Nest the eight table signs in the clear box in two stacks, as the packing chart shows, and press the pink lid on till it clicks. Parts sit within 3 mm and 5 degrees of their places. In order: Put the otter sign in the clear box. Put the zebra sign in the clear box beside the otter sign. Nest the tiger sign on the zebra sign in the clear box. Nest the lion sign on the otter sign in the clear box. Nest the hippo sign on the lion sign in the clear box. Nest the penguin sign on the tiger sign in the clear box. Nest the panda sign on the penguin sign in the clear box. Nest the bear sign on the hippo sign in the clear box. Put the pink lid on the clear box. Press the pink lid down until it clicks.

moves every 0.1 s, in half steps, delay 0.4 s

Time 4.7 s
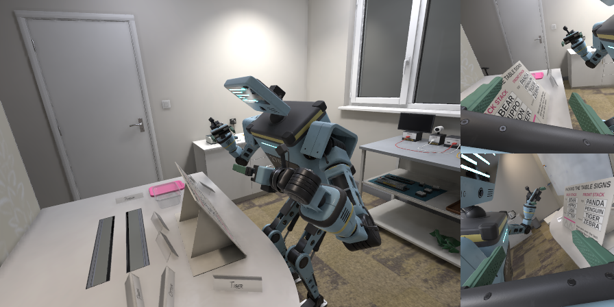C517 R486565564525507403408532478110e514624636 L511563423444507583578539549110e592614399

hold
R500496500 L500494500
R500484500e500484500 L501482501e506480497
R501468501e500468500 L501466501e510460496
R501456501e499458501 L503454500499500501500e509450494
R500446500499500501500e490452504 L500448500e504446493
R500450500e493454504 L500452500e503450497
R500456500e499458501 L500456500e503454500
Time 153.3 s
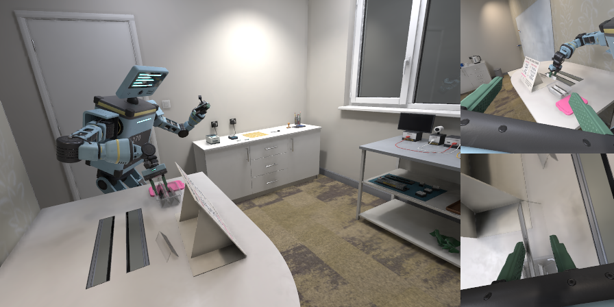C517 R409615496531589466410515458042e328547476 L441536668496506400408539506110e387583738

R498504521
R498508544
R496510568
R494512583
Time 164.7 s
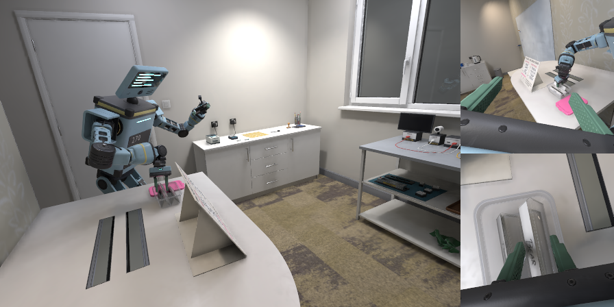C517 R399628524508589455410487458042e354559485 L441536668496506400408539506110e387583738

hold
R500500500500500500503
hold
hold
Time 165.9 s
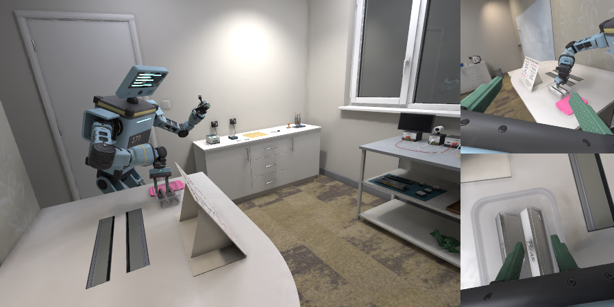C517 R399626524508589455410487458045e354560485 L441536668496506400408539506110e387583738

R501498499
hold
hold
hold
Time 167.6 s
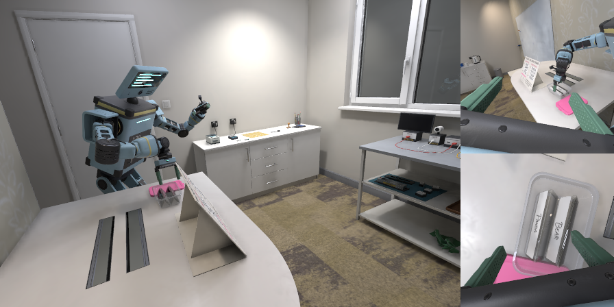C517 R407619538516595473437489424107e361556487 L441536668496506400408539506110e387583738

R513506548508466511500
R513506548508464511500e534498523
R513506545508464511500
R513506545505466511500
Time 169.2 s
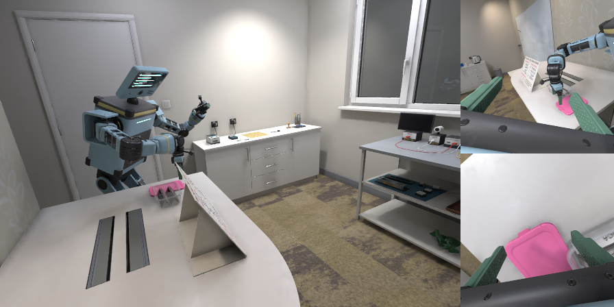C517 R417624570500600500512500401107e379559503 L441536668496506400408539506110e387583738

R501548501
R500538500
R500526500
R492514500e497500497
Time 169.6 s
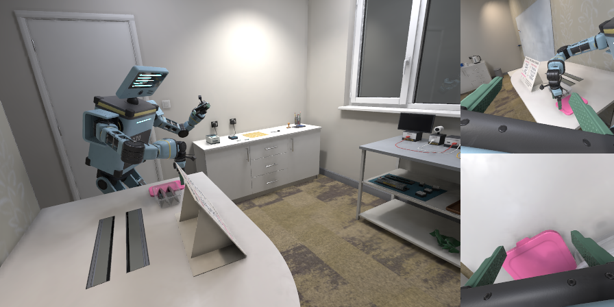C517 R418634570500600500512500401107e380563505 L441536668496506400408539506110e387583738

R484504498
R486504497
R489510497
R494508500
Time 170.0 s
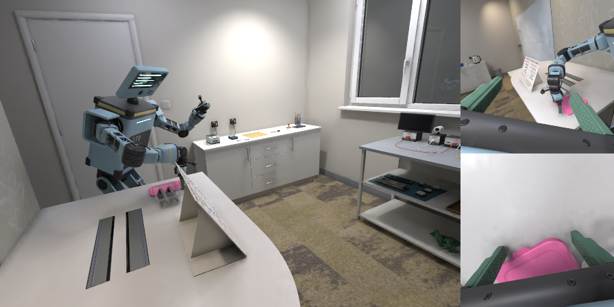C517 R418641570500600500512500401107e379567506 L441536668496506400408539506110e387583738

hold
R497504500501500501500
hold
hold
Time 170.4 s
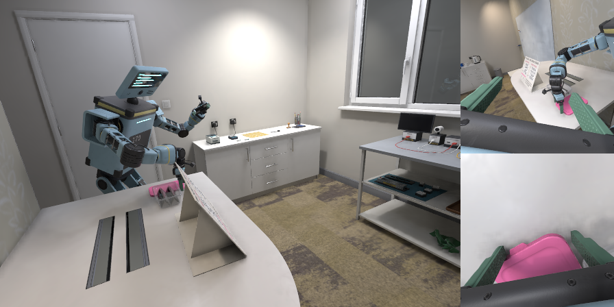C517 R415642570501600500512500401107e378567505 L441536668496506400408539506110e387583738

R497506500
R497508500
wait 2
R497508500501500501460
R497508500501500501460
R497508500501500501460
R499508499501500501490
R496504507501500501490
R488498522501500501490
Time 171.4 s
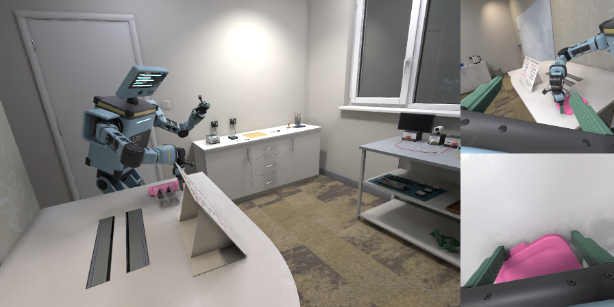C517 R415642570501600499512499401101e378567505 L441536668496506400408539506110e387583738

R484476532
R487444529
R491416520
R494404508500498500500
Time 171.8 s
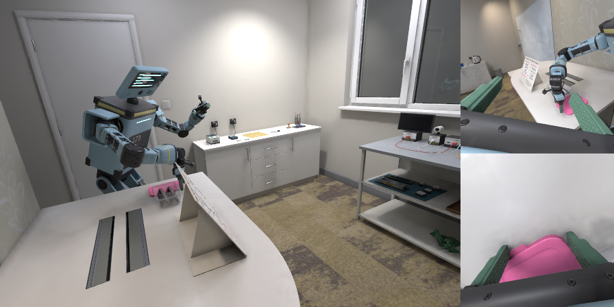C517 R415642570501600499512499401093e378567505 L441536668496506400408539506110e387583738

R494414497500488500500e506452489
R495442486499476501500e499460484
R495472477500468503500e490476481
R495492474501464501500e483486477
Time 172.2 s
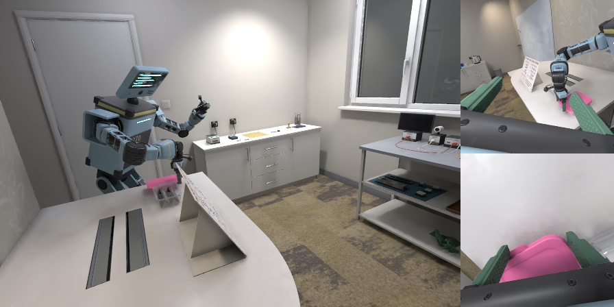C517 R412631576500600500512500401093e381564507 L441536668496506400408539506110e387583738

R493500473500464500500
R493502473500464500500
R495502474500464500500
R495502474500464500500
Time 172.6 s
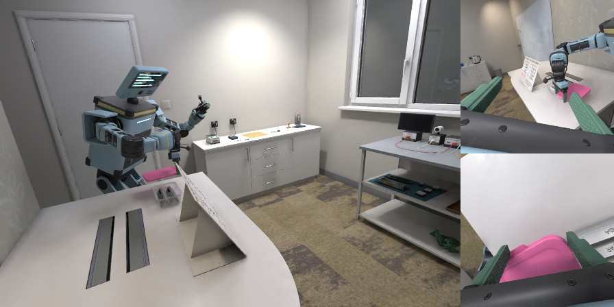C517 R411618574500600500524500403093e380556503 L441536668496506400408539506110e387583738

R493502473500466500500
R493504473500466500500
R495504474500464500500
R495502474500464500500
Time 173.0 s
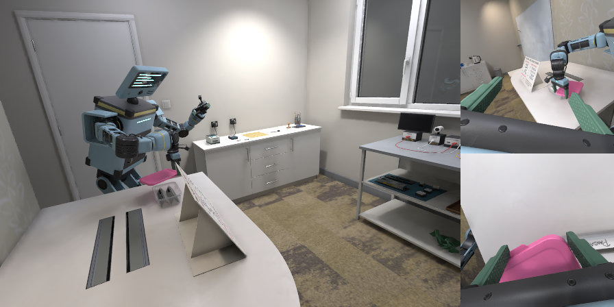C517 R409618568500600500553500415093e376554499 L441536668496506400408539506110e387583738

R493502473500464500500
R493502473500464500500
R495502474500464500500
R495502474500464500500e483486486
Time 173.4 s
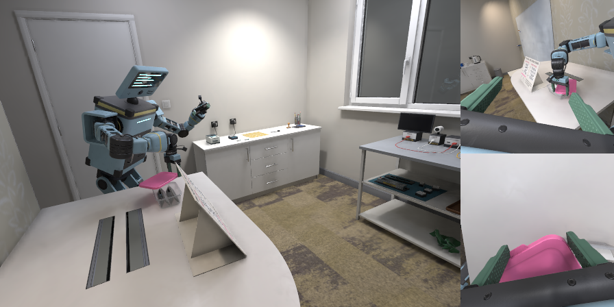C517 R408618562500600500574500433093e372553495 L441536668496506400408539506110e387583738

R493502473500466500500
R493500476500466500500
R493502473500464500500
R493502473500464500500
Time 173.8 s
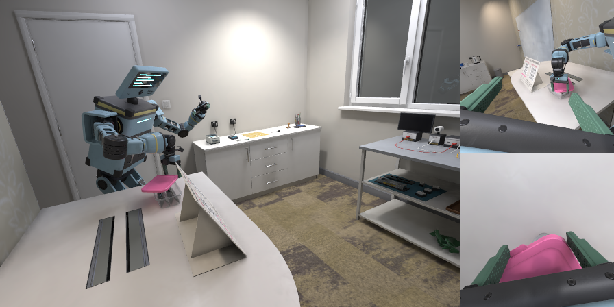C517 R407619556500600500590500456093e367552491 L441536668496506400408539506110e387583738

R495502474500466500500
R495502477500468500500
R495502480500472500500
R497500486499480499500
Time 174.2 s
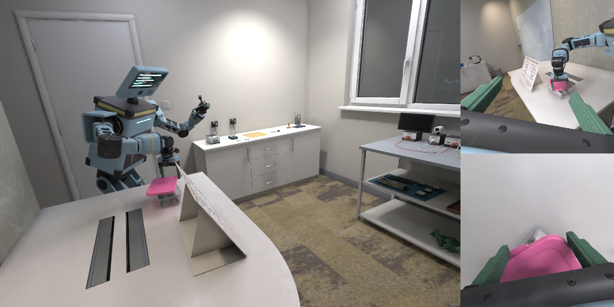C517 R405619550500600500598500482093e363550488 L441536668496506400408539506110e387583738

R500500492499488499500
R500500497
hold
hold
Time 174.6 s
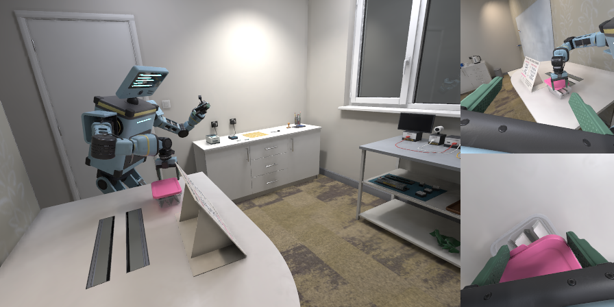C517 R404620545500600500600500507093e358549485 L441536668496506400408539506110e387583738

R491502517504500504500
R485504534508502506500
R484508538511502506500
R485510531514502506500
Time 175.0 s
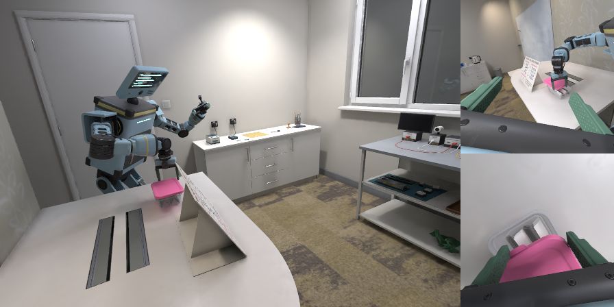C517 R404620544500600500599500512093e357549484 L441536668496506400408539506110e387583738

R491510517513500504500
R499510504508500503500
R497508506
R493504513
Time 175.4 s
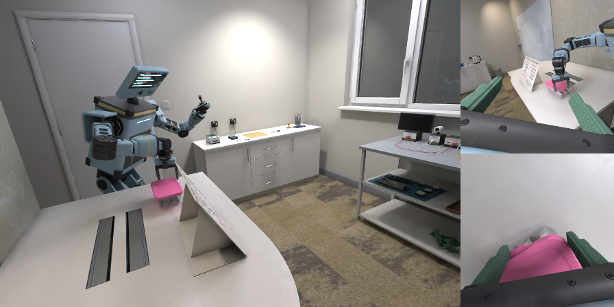C517 R401621551496600507599503512093e359551485 L441536668496506400408539506110e387583738

R493504515497500500500e513498507
R494508511496500499500e514498509
R499512504494500497500
R499516501492500497500
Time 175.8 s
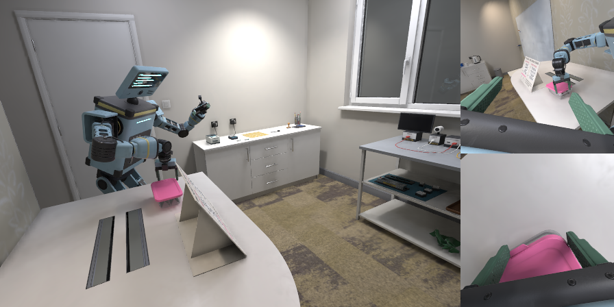C517 R400623553495599512599504511093e358552485 L441536668496506400408539506110e387583738

R500518500492500497500
R500518500492500497500
R500510500494500497500
hold
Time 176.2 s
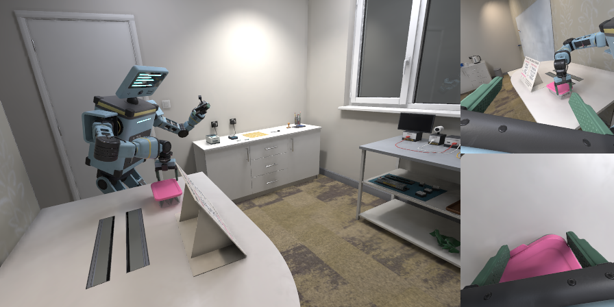C517 R399625555496600508599503511093e361552487 L441536668496506400408539506110e387583738

hold
hold
hold
R500500500500500500510
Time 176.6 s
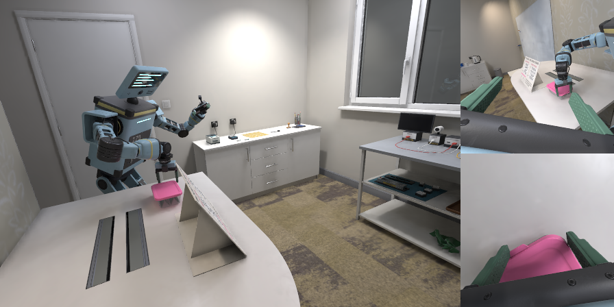C517 R399628555499600503599501511093e363554488 L441536668496506400408539506110e387583738

hold
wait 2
R500496503
R498490507
R500472508
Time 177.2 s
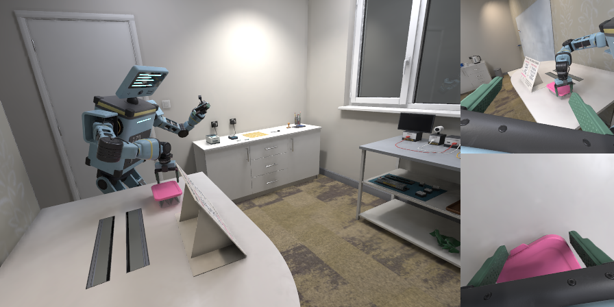C517 R399628555499600503599501511103e363554488 L441536668496506400408539506110e387583738

R501448504
R502440493503506500500
R502448482510518502500
R505466473516526502500
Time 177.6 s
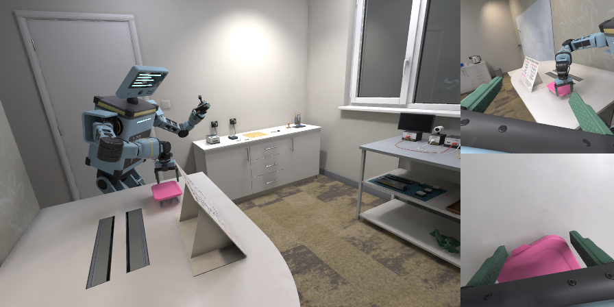C517 R399626556499600503599501511103e363554488 L441536668496506400408539506110e387583738

R508486468517528500500
R508498465516528499500
R508502468517530497500
R508502468517530497500
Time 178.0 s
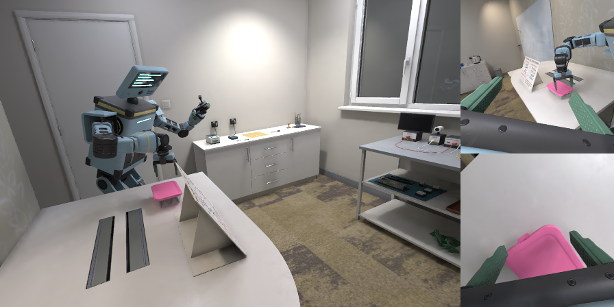C517 R399614554499600508600501502103e360549486 L441536668496506400408539506110e387583738

R509500466517530495500
R509500466516530493500
R509500466516530493500
R509500466516528493500
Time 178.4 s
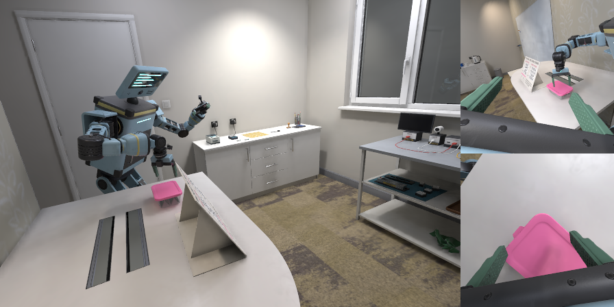C517 R401614546503598521598501480103e348548480 L441536668496506400408539506110e387583738

R509498466516528493500
R509498469513526493500
R506500475510520493500
R505500485506512494500
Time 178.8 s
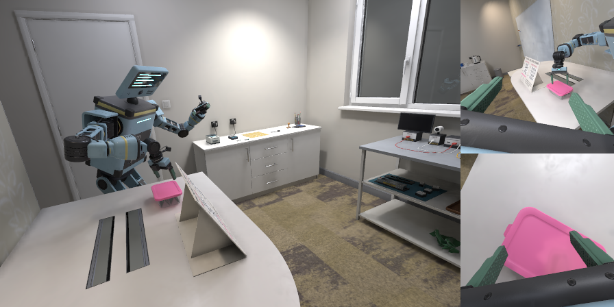C517 R403614538514594531591500458103e336547477 L441536668496506400408539506110e387583738

R503500494501506499500
hold
hold
hold
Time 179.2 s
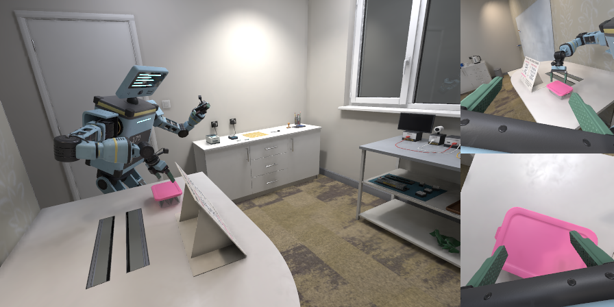C517 R405613532524590536583500444103e326546475 L441536668496506400408539506110e387583738

R497510500500500500460
R497518500500500500460
R499520499500500500460
R499520499500500500460
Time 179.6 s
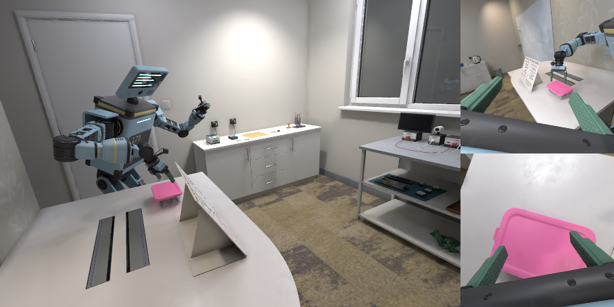C517 R405613532525590536582500442103e326546475 L441536668496506400408539506110e387583738

R497520497500500500460
R497520497500500500460
R499520499500500500460
R499520499500500500470
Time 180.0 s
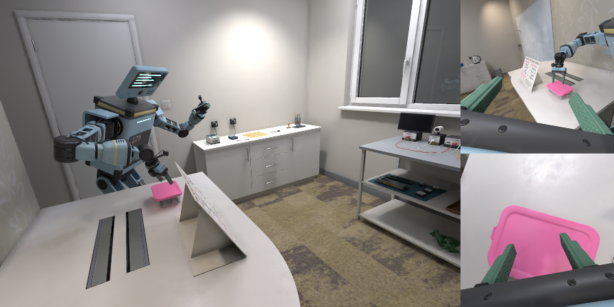C517 R404617532525590536582500442066e326547475 L441536668496506400408539506110e387583738

R499520499
R500518500
R500518500
R500518500e508496500
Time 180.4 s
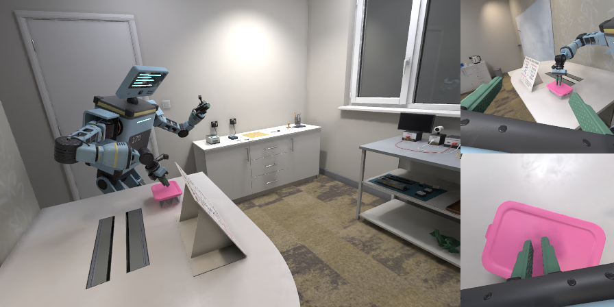C517 R404621531525590536582500442008e326548476 L441536668496506400408539506110e387583738

R499520499e508498500
R499528499
R497534500
R499538499500500503500
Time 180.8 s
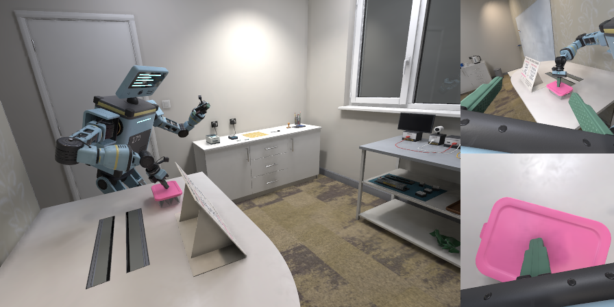C517 R404625531526590536582500442000e327549476 L441536668496506400408539506110e387583738

hold
R499536499
R499520499
R500500500
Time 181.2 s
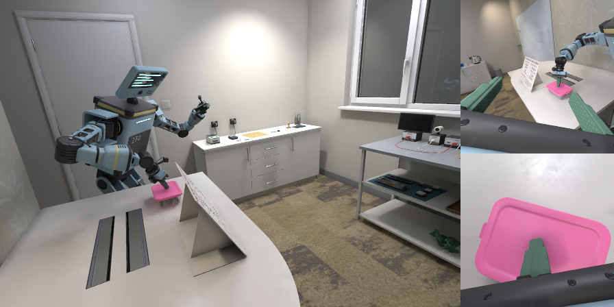C517 R404625531527589536582499442000e327548476 L440535668496506400408540506110e387583738

R501474501
R503450503
R501444504
R503456503
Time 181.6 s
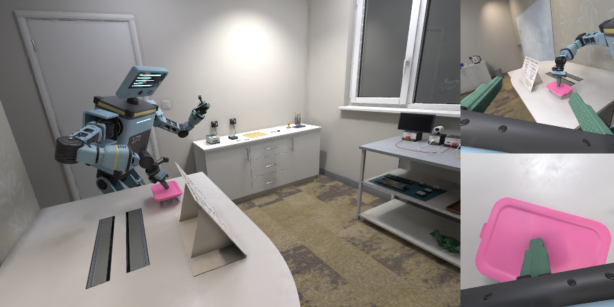C517 R404625531526590536582500442000e327548476 L441536668496506400408539506110e387583738

R504476501
R501492501
hold
hold
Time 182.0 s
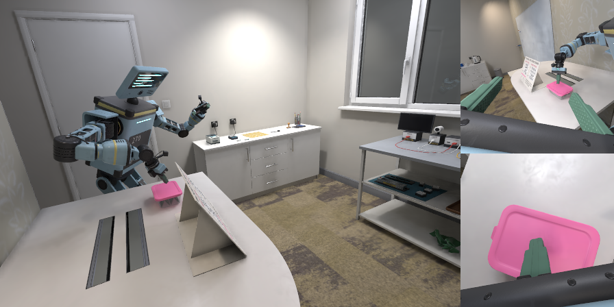C517 R404617532525590536582500442000e326546475 L441535668496506400408539506110e387583738

R493484490500500500540
R486464477500500500540
R477444467500500500540
R472432460500500500540
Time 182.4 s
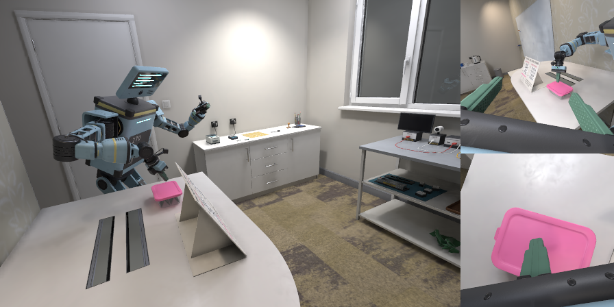C517 R405613532525590536582500442000e326546475 L441536668496506400408539506110e387583738

R475440466500500500540
R481458474500500500540
R492478486500498500526
R499494496
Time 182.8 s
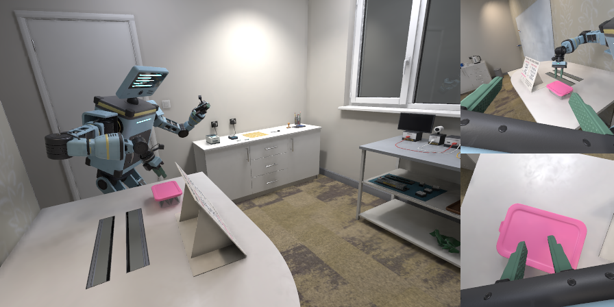C517 R401604526525590536582500442042e319543475 L441536668496506400408539506110e387583738

hold
hold
hold
hold
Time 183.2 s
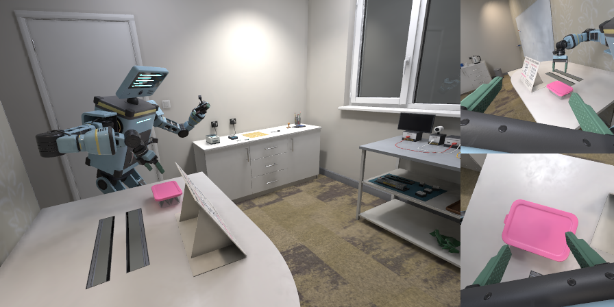C517 R398596522526590536582500443090e311540475 L441536668496506400408539506110e387583738

hold
hold
hold
hold
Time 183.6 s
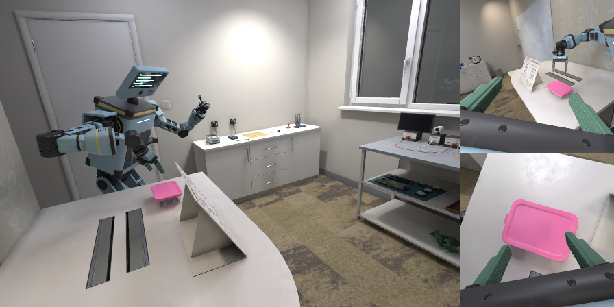C517 R398596522525590536582500443090e311540475 L441536668496506400408539506110e387583738

hold
hold
hold
hold
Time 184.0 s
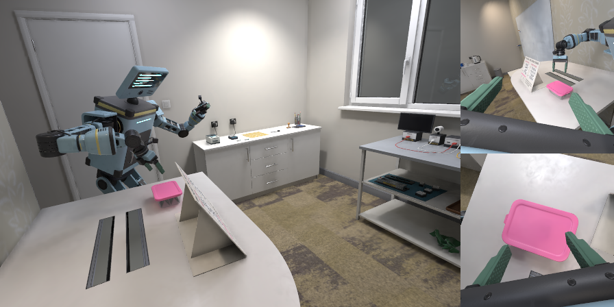C517 R398596522525590536582500443090e311540475 L441536668496506400408539506110e387583738

done
